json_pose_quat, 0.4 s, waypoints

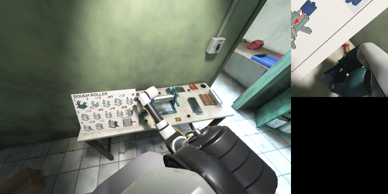R 507 -320 95, 3 0 -100, 99 -12 3, 18, tips 16 30 125, 21 64 127, 3 61 126, -13 75 122, -27 77 110. Base. Head -34 47. Camera 57 -48 720, 56 -38 -73, -56 -83 0
{"arm": {"position": [0.507, -0.320, 0.095], "rotation": [0.010, 0.749, 0.662, 0.012], "gripper": 0.018, "thumb": [0.016, 0.030, 0.125], "index": [0.021, 0.064, 0.127], "middle": [0.003, 0.061, 0.126], "ring": [-0.013, 0.075, 0.122], "little": [-0.027, 0.077, 0.110]}, "base": [0.000, 0.000, 0.000], "head": [-0.594, 0.820]}

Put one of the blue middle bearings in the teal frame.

{"arm": {"position": [0.505, -0.331, 0.193], "rotation": [-0.062, 0.571, 0.819, -0.002], "gripper": 0.003, "thumb": [0.016, 0.050, 0.119], "index": [0.020, 0.057, 0.125], "middle": [0.004, 0.049, 0.121]}, "head": [-0.592, 0.819]}
